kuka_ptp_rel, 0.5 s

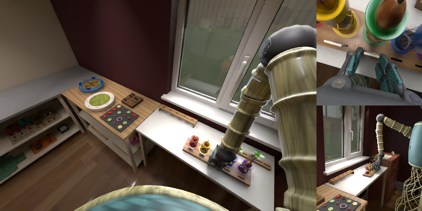R joints 117 2 -2 127 8 23 9, 545 -259 856, 20 -7 -98, -33 -94 0, 47. Torso joints 813. Base. Camera 133 19 1668, 73 17 -67, 23 -97 0

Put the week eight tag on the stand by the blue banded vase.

PTP_REL {A1 12.18, A2 -1.65, A3 -0.51, A4 6.56, A5 0.99, A6 -6.24, A7 -0.17}
